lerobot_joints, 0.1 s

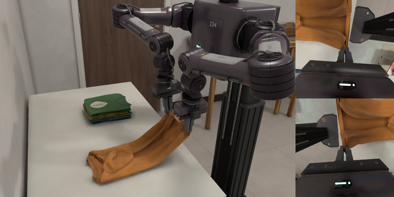R joints 92 25 -104 129 -70 -5 103, 274 -25 138, -8 12 -99, 100 0 -8, 6. L joints 89 50 -104 139 -74 -7 88, 272 127 137, -7 -12 -99, -100 -1 7, 3. Torso joints 754. Base. Camera 774 839 685, -38 -81 -44, -91 42 1
{"right_j1.pos": 92.1, "right_j2.pos": 24.7, "right_j3.pos": -104.5, "right_j4.pos": 129.2, "right_j5.pos": -70.3, "right_j6.pos": -4.6, "right_j7.pos": 103.2, "right_grip.pos": 6, "left_j1.pos": 88.8, "left_j2.pos": 49.8, "left_j3.pos": -103.6, "left_j4.pos": 138.9, "left_j5.pos": -74.1, "left_j6.pos": -7.3, "left_j7.pos": 87.7, "left_grip.pos": 3, "t1.pos": 754.0, "forward.pos": 0.0, "left.pos": 0.0, "turn_left.pos": 0.0}

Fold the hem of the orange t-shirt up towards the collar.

{"right_j1.pos": 94.4, "right_j2.pos": 26.7, "right_j3.pos": -101.7, "right_j4.pos": 130.5, "right_j5.pos": -70.3, "right_j6.pos": 3.5, "right_j7.pos": 103.7, "right_grip.pos": 1, "left_j1.pos": 95.3, "left_j2.pos": 50.9, "left_j3.pos": -104.7, "left_j4.pos": 139.9, "left_j5.pos": -72.9, "left_j6.pos": 3.1, "left_j7.pos": 88.8, "left_grip.pos": 1, "t1.pos": 754.0, "forward.pos": 0.1, "left.pos": 0.1, "turn_left.pos": 0.0}
